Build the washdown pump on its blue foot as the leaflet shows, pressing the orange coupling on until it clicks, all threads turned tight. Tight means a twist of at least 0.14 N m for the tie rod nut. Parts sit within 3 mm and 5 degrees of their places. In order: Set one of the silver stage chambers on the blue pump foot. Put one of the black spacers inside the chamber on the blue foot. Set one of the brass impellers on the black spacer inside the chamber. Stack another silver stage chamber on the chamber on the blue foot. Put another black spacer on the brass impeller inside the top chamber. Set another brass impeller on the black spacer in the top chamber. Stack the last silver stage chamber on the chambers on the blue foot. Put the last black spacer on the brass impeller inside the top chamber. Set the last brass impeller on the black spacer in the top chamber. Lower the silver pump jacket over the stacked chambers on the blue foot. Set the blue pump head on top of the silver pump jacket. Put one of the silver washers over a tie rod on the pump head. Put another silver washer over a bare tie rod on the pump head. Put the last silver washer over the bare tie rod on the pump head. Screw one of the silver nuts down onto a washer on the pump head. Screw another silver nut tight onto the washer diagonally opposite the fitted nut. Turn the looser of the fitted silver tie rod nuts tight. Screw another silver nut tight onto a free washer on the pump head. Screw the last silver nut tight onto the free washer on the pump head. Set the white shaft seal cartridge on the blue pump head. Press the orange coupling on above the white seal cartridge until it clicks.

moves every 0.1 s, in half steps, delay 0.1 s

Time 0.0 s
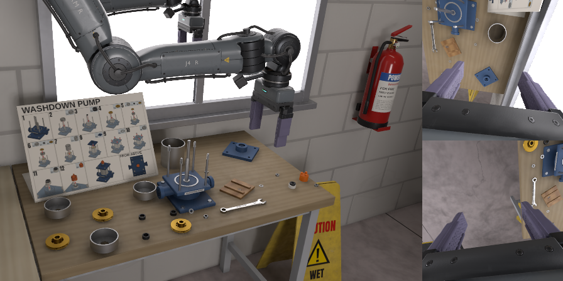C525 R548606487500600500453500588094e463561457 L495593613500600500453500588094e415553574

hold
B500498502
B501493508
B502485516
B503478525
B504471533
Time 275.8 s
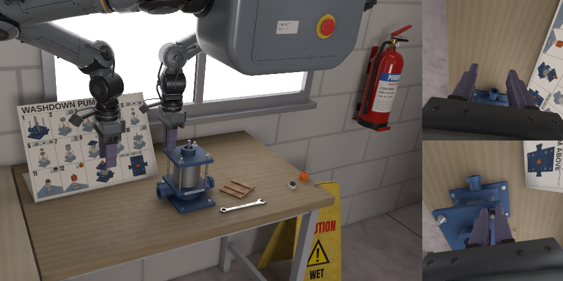C525 R486657565500600500469500595012e545548585 L446648519500600500453500588050e402543472

R497500501500606500500
R497500501502606501500
R497500501502606501500
R497500501499606502500
R497500501499604502500
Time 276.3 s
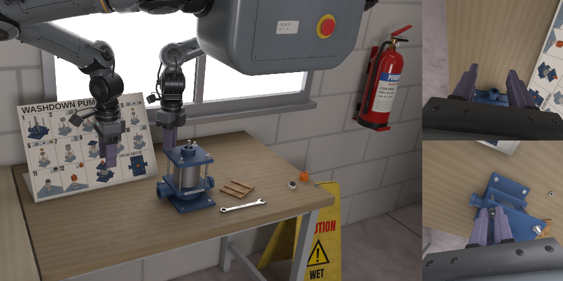C525 R486657565500600500564500577012e550558583 L446648519500600500453500588050e402543472

R497500501500604500500
R499500502500606500500
R499500502502606501500e510520494
R499500502502606501500e505512496
R499500502500606500500e501502498
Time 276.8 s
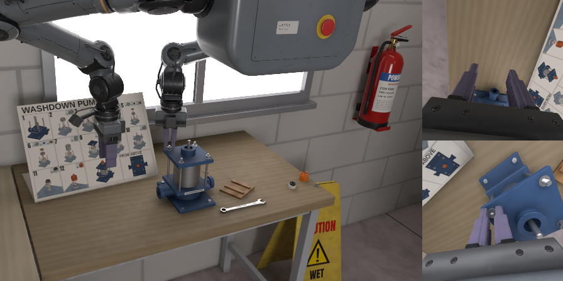C525 R486657564500600500599500487012e553564581 L446648519500600500453500588050e402543472

R499500502500606500500e500500500
R499500502500606500500e500500500
R499500502500606500500e500500500
R499500502500604500500e501502498
R499500502500606500500e500500500
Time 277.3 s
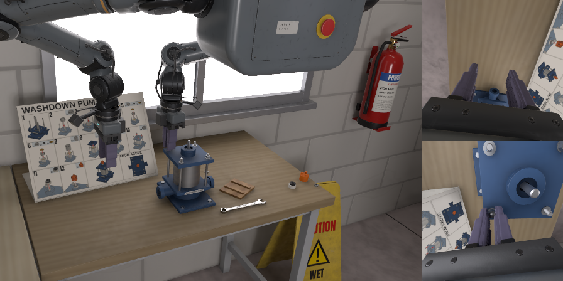C525 R486657565500600500551500414012e553564581 L446648519500600500453500588050e402543472

R499500502500606500500e502500501
R499500502500606500500e502500501
R500500500500606500500e500500500
R500500500500598500500e501502498
R500500500500560500500
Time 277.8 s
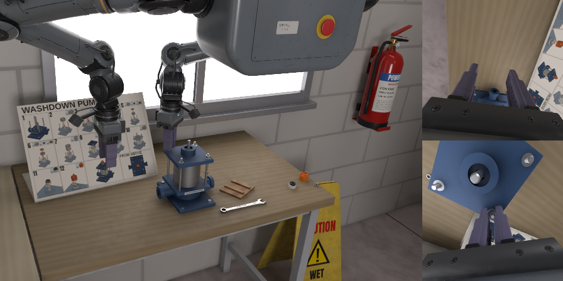C525 R486657565500600500455500411012e553564581 L446648519500600500453500588050e402543472

R500500500500520500500
hold
R500500500500500500500
R500500500500500500508
hold
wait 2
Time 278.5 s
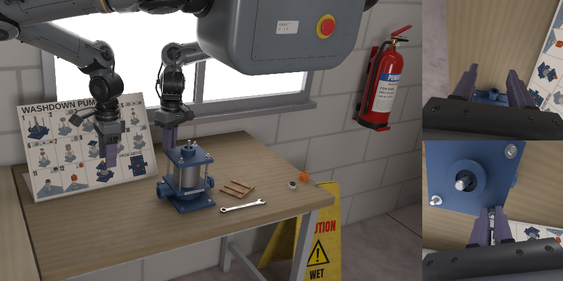C525 R486657565500600500440500420020e553565581 L446648519500600500453500588050e402543472

R500500500500492500500
R500500500500456500500
R500500500500416500500
R500500500500398500500e486468513
R500500500500394500500
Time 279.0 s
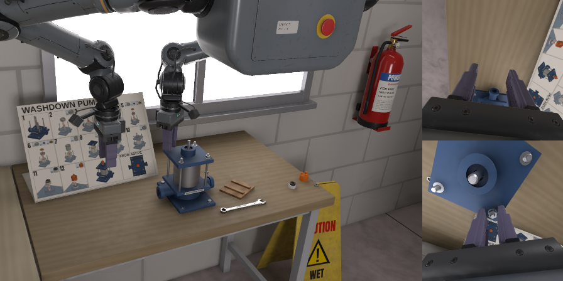C525 R486657565500600500479500402020e551561582 L446648519500600500453500588050e402543472

R500500500500394500500
R500500500500394500500
R500500500500394500500
R500500500500394500500e481464506
R500500500500394500500
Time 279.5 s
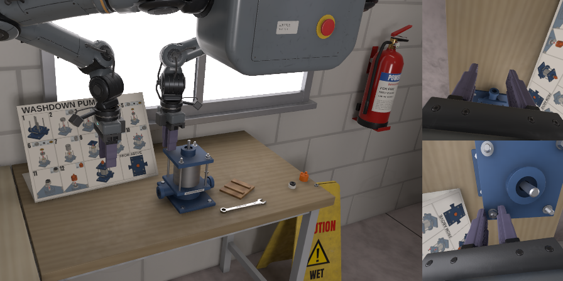C525 R486657565500600500572500430020e547552584 L446648519500600500453500588050e402543472

R500498500500394500500
R501500498500396500500
R500500500500396500500e476462498
R500500500500394500500
R500498500500394500500e486478497
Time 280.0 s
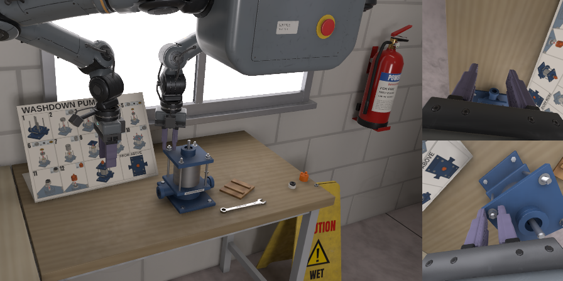C525 R486657565500600500597500523020e541543584 L446648519500600500453500588050e402543472

R502500501500396500500e498494499
R500500500500394500500e498498499
R500500500500394500500e498500499
R500500500500394500500e500500500
R499500502500394500500e502504501
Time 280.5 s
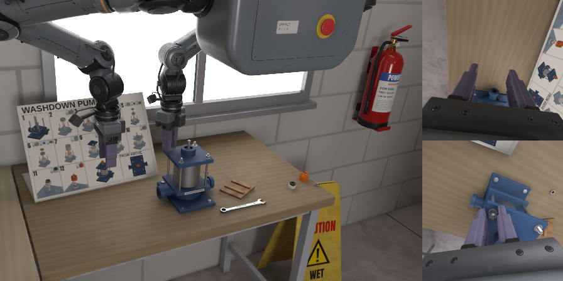C525 R486657565500600500533500595020e541541584 L446648519500600500453500588050e402543472

R500500500500394500500e502504501
R500500500500394500500e500498500
R500500500500394500500e498496499
R500500500500394500500e500500500
R500500500500394500500e500500500
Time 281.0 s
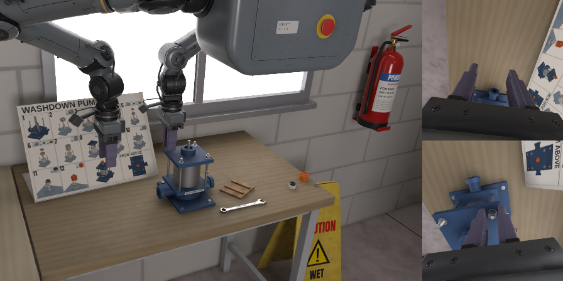C525 R486657565500600500446500584020e541542584 L446648519500600500453500588050e402543472

R500500500500394500500e494490499
R500500500500402500500
R500500500500440500500
R500498500500480500500
hold
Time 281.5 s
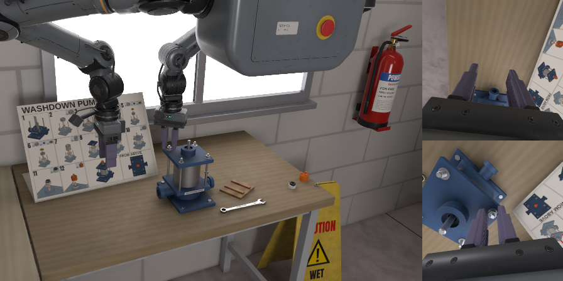C525 R486657565500600500401500512020e538538583 L446648519500600500453500588050e402543472

R500500500500500500488
hold
hold
hold
hold
hold
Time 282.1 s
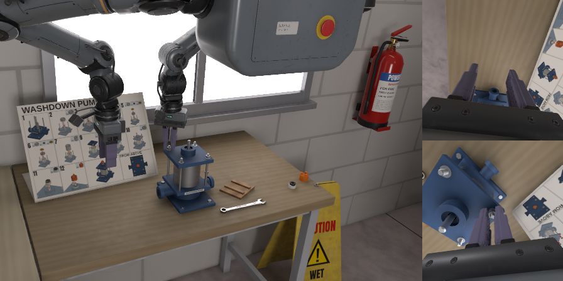C525 R486657565500600500401500512012e538538583 L446648519500600500453500588050e402543472

hold
R500500500500500500495
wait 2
R498500499500546500500
R498500499500592500500
R498500499500606500500
R498500499499608502500
R498500499499610502500
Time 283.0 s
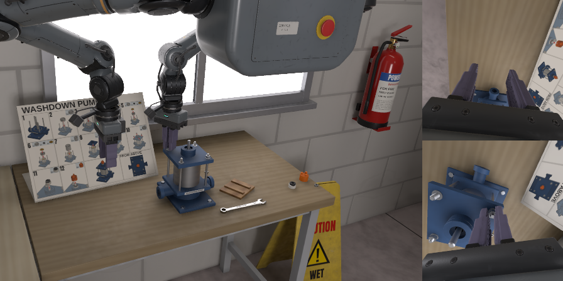C525 R486657565500600500428500569012e543546585 L446648519500600500453500588050e402543472

R498500499499610502500
R497500501500608500500
R497500501500608500500
R497500501499608502500
R497500501501608503500
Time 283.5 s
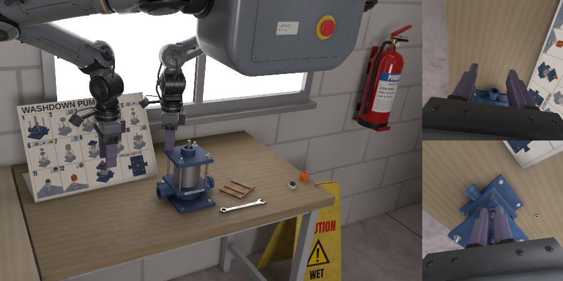C525 R486657565501600500523500597012e549555584 L446648519500600500453500588050e402543472

R497500501502608501500
R497500501500608500500
R497500501500608500500
R498500504500608500500
R498500504500608500500e508514493
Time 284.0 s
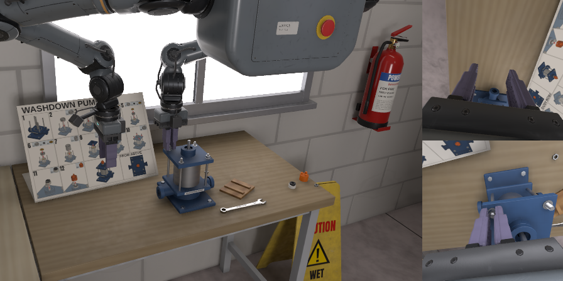C525 R486657564500600500595500531012e552564581 L446648519500600500453500588050e402543472

R498500504502608501500e503500499
R499500502502608501500e502500501
R499500502500608500500e501498503
R499500502500608500500e502500501
R501500503500608500500e501502498
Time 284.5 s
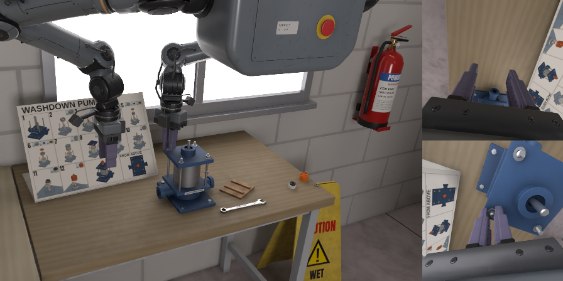C525 R486657564500600500582500442012e553564581 L446648519500600500453500588050e402543472

R501500503500608500500e500500500
R501500503500608500500e501502498
R501500503500608500500e500500500
R502500501500608500500e499496502
R502500501500608500500e500502500
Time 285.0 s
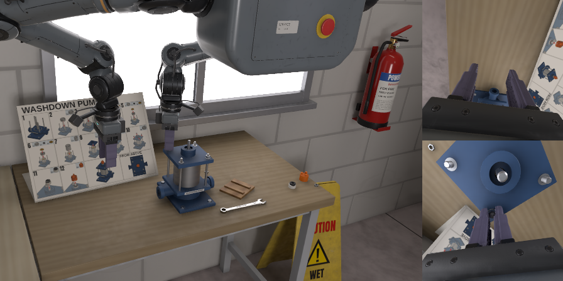C525 R486657565500600500483500401012e553565581 L446648519500600500453500588050e402543472

R500500500500602500500
R500500500500564500500
hold
hold
R500500500500500500500
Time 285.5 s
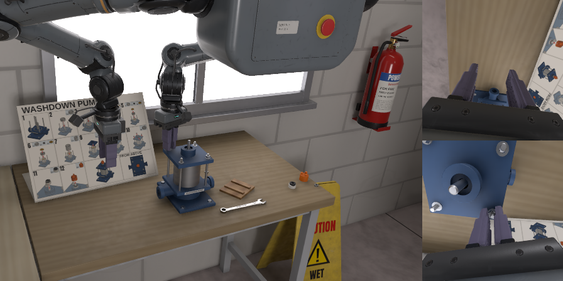C525 R486657565500600500431500428012e554567580 L446648519500600500453500588050e402543472

hold
R500500500500508500500
R500500500500544500500
R500500500500578500500
R500500500500558500500
R500500500500520500500
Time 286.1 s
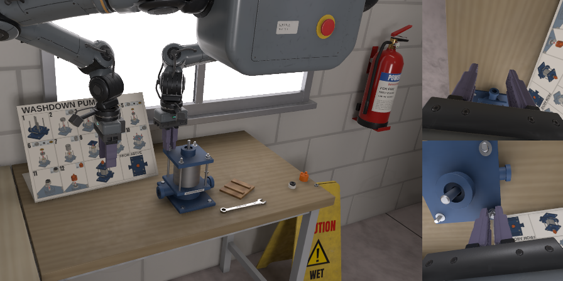C525 R486657565500600500409500458012e555570578 L446648519500600500453500588050e402543472

hold
hold
R500500500500500500510
R500500500500500500509
hold
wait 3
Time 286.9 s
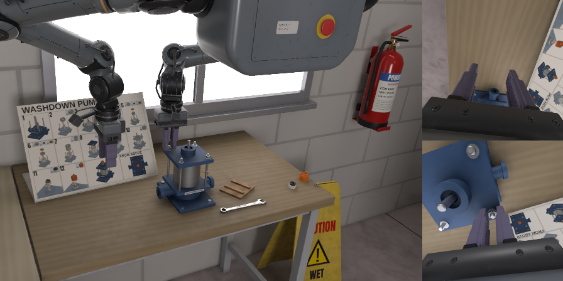C525 R486657565500600500408500461021e555570578 L446648519500600500453500588050e402543472

R500500500500476500500e496488507
R500500500500434500500
R500500500500404500500
R500500500500396500500
R498500499500394500500
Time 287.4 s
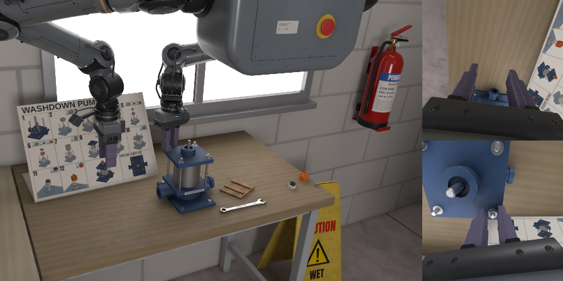C525 R486657565500600500440500420021e553565581 L446648519500600500453500588050e402543472

R500500500500394500500e486470513
R500498500500394500500
R500498500500394500500
R500500500500394500500
R500500500500394500500e480464508
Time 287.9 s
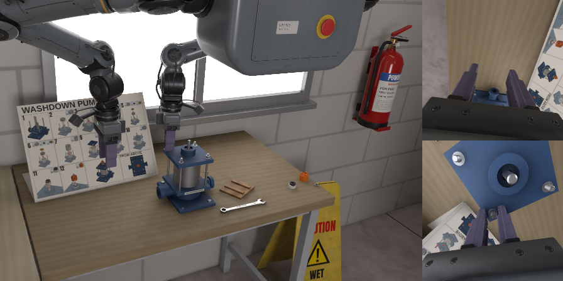C525 R486657565500600500536500407021e550557584 L446648519500600500453500588050e402543472

R500500500501396498500
R500500500500396500500
R501500498500394500500
R502500501500394500500
R499500502500394500500e478462499
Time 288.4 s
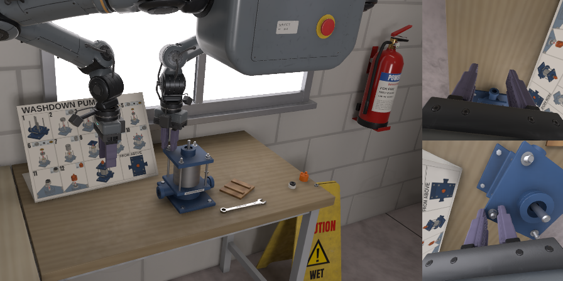C525 R486657565500600500598500481021e545548585 L446648519500600500453500588050e402543472

R499500502500394500500
R500498500500396500500
R501500498500396500500e488482498
R500500500500394500500e500500500
R500500500500394500500e502504501
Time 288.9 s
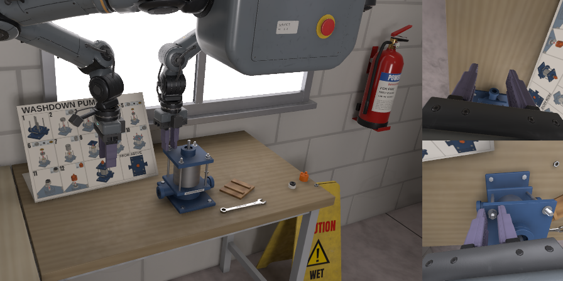C525 R486657565500600500569500573021e541542584 L446648519500600500453500588050e402543472

R499500502500396500500e502502501
R500500500500394500500e502502501
R500500500500394500500e500498500
R500500500500394500500e500498500
R500500500500394500500e502500501
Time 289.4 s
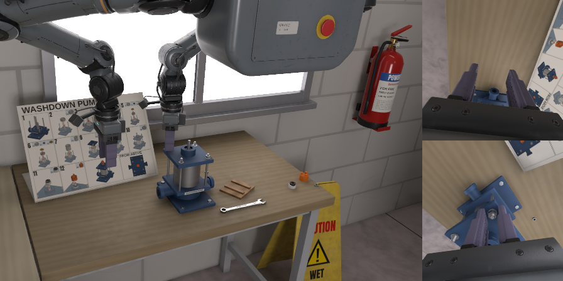C525 R486657565500600500475500597021e541542584 L446648519500600500453500588050e402543472

R500500500500396500500e500500500
R500500500500420500500e500500500
R500500500500460500500
hold
hold
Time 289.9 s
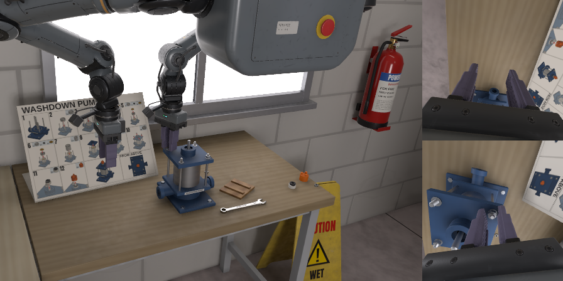C525 R486657565500600500420500560021e541542584 L446648519500600500453500588050e402543472

R500500500500502500487
hold
R500500500500500500500
hold
hold
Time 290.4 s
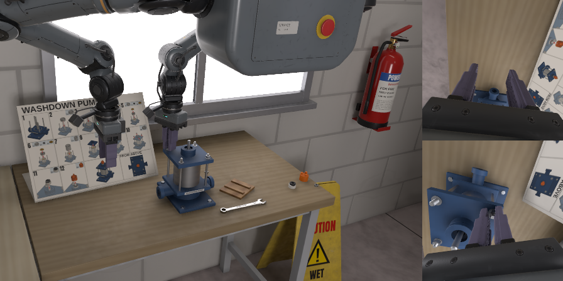C525 R486657565500600500420500560012e541542584 L446648519500600500453500588050e402543472

hold
R500500500500500500495
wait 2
R500500500500540500500
R500500500500582500500
R500500500500596500500
R497500501500594500500
R497500501500594500500
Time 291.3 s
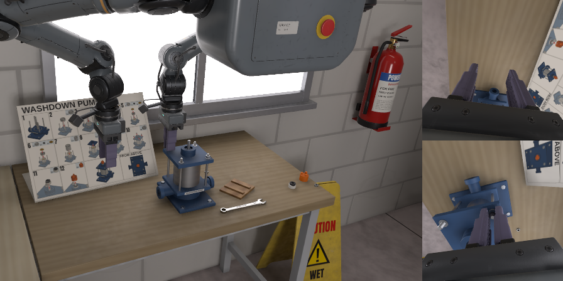C525 R486657565500600500475500597012e544548584 L446648519500600500453500588050e402543472

R497500501500596500500
R499500502499596502500
R499500502499596502500
R499500502500596500500
R499500502500596500500
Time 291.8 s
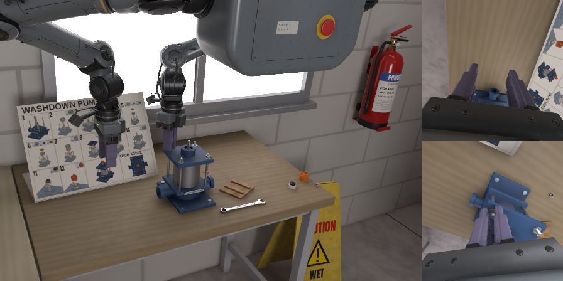C525 R486657565500600500554500584012e549555584 L446648519500600500453500588050e402543472

R499500502500596500500
R499498502500594500500
R499498502500588500500
R499498502500580500500
R499500502500578500500
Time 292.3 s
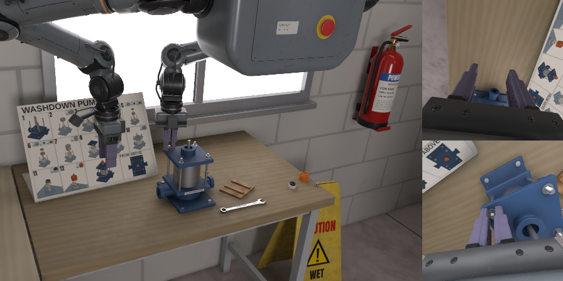C525 R486657565500600500599500513012e552563582 L446648519500600500453500588050e402543472

R499500502502578501500e504506497
R499500502502578501500
R499500502500578500500e499496502
R499500502500578500500
R499500502500578500500e500500500
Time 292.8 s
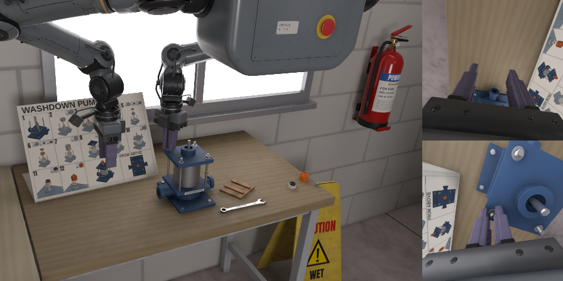C525 R486658565500600500582500442012e553565581 L446648519500600500453500588050e402543472

R499498502500578500500e499498502
R499498502500578500500e499496502
R499500502500578500500e500498500
R499500502500578500500
R499500502500580500500e500500500
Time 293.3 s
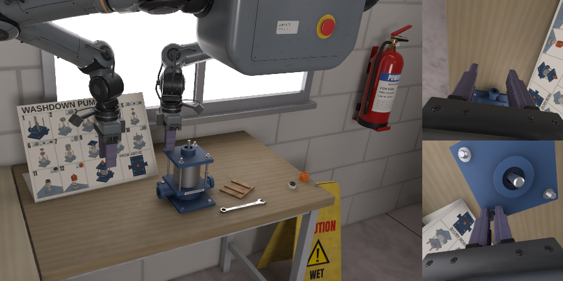C525 R486658565500600500514500401012e553566580 L446648519500600500453500588050e402543472

R499500502502580501500e498496504
R499500502502578501500e498496504
R500500500500576500500
R500500500500558500500
R500500500500496500500
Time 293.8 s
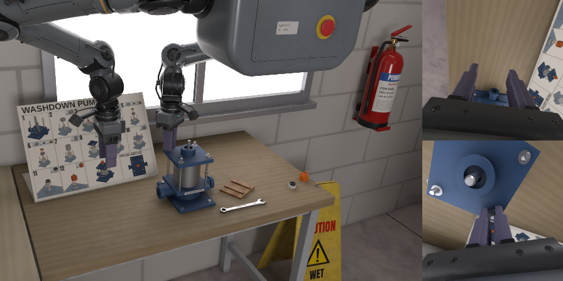C525 R486658565500600500449500414012e553566580 L446648519500600500453500588050e402543472

hold
hold
R500500500500498500500
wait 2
R500500500500510500500e498494504
R500500500500524500500e494488506
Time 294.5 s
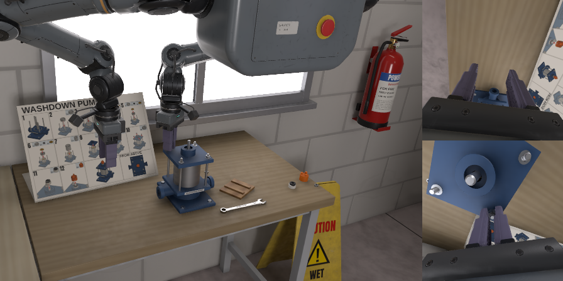C525 R486658565500600500457500410012e553565581 L446648519500600500453500588050e402543472

R500500500500542500500
R500500500500558500500
R500500500500548500500
R500500500500524500500
hold
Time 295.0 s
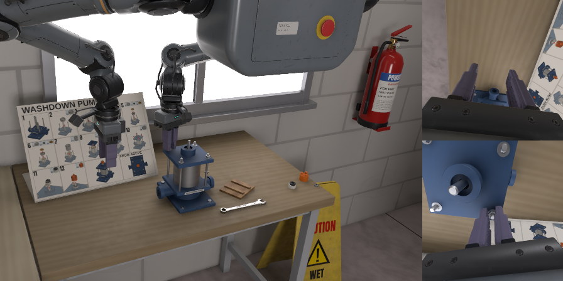C525 R486658565500600500429500430013e553567580 L446648519500600500453500588050e402543472

hold
R500500500500502500510
R500500500500502500508
hold
hold
hold
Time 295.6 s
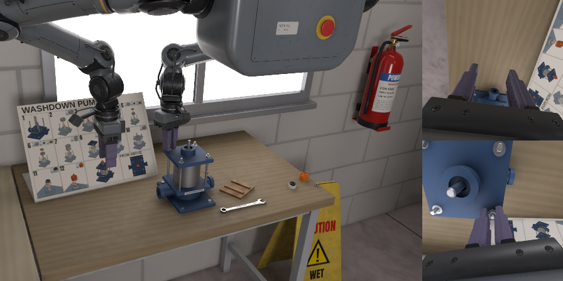C525 R486658565500600500427500431020e554567580 L446648519500600500453500588050e402543472

hold
hold
hold
R500480500e496478512
R503460499e496460525
R512440499500498500500e501442537
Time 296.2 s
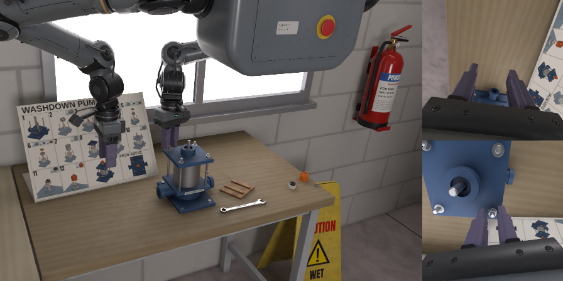C525 R486653565500600500427500432021e553562583 L446648519500600500453500588050e402543472

R526432494500488500500e503426545
R523450494500456500500e498422538
R516478495499424497500e497452519
R512490495499410497500e497470510
R512494495500408500500
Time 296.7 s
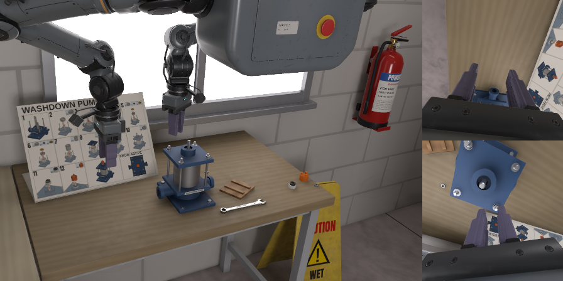C525 R491642563500600500469500405021e553547590 L446648519500600500453500588050e402543472

R513492498500408500500
R513492498500406500500
R513494498500406500500
R514496496500408500500e494468506
R514496494498408499500e493464505
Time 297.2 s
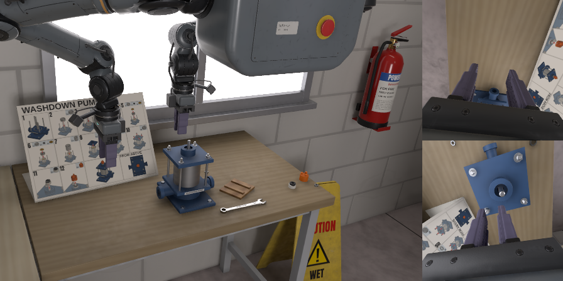C525 R495641562500600500554500416021e553539593 L446648519500600500453500588050e402543472

R514496494500406500500
R516496495500406500500
R518498496500408500500
R518498496500408500500
R519498494500408500500e491466500
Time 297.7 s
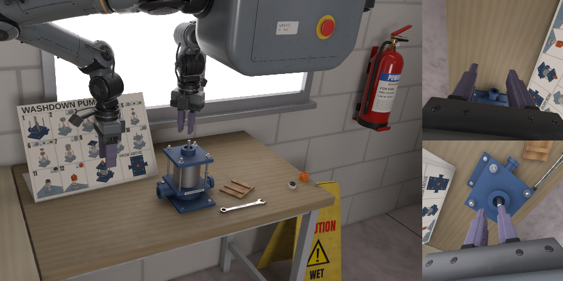C525 R499640561500600500598500479021e552533594 L446648519500600500453500588050e402543472

R517500493500408500500
R518500496500406500500
R519500494500406500500
R519500494500406500500
R517500493500408500500e500488500
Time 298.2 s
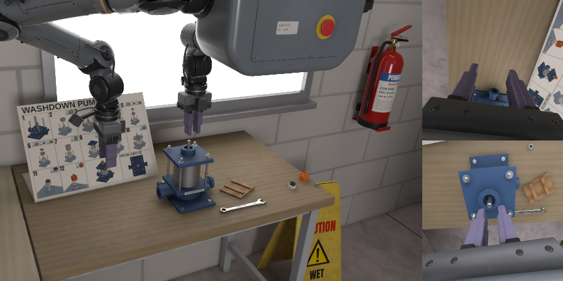C525 R504640559500600500577500563021e550525594 L446648519500600500453500588050e402543472

R516500495500408500500e502490501 Le500500500
R516502495500406500500e507502504 Le500500500
R515504497500406500500e511504506
R516504495500408500500e509506505 Le500500500
R514504496500408500500e512508507
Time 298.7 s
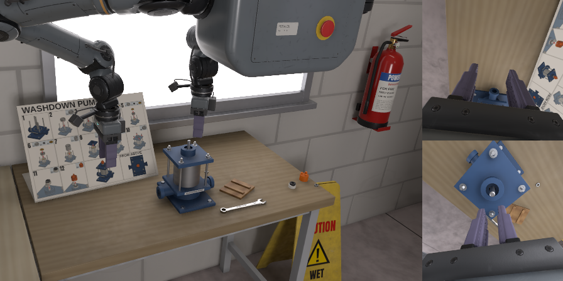C525 R509641558500600500491500600021e552523595 L446648519500600500453500588050e402543471

R514506496500406500500e514512508
R514506496500406500500e511508506
R512506495500408500500e502498501
R511508497501408498500e504506502
R510508498501414498500
